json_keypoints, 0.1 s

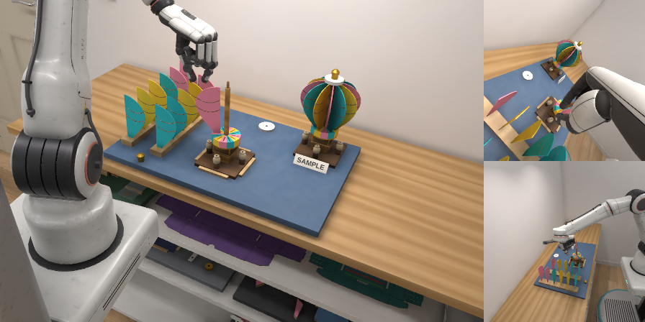R 618 -22 1092, -12 -9 -99, 13 -99 7, 2, tips 21 49 176, 23 83 179, 9 62 105, -14 57 94, -30 56 84. Base. Camera -405 -441 1613, 78 21 -59, 30 -95 5
{"arm": {"points": [633.2, -11.5, 1210.3, 616.8, -11.0, 1091.0, 619.6, -32.7, 1092.5], "thumb": [21.3, 49.4, 176.3], "index": [22.6, 83.5, 178.5], "middle": [9.0, 61.9, 105.5], "ring": [-14.0, 57.1, 93.7], "little": [-30.1, 55.5, 84.4]}, "base": [0.0, 0.0, 0.000]}

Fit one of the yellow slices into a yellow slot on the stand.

{"arm": {"points": [646.1, -2.8, 1202.2, 629.3, -8.2, 1083.0, 638.2, -28.3, 1084.7], "thumb": [21.3, 48.9, 176.3], "index": [22.5, 83.5, 178.5], "middle": [8.7, 62.5, 105.3], "ring": [-14.1, 57.2, 93.7], "little": [-30.5, 55.4, 84.6]}, "base": [-0.1, -0.2, 0.000]}
